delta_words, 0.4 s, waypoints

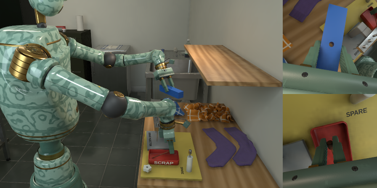R 140 628 937, 17 98 -1, -7 0 -100, 13. L 162 451 1277, 34 80 -50, -82 0 -57, 39. Base. Camera 696, 0 35 94, 100 0 0

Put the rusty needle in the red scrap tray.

R right 11 down 33 near 1 tipnear 1 tipright 8 close 2 L right 0 tipaway 0 close 7 B500500500
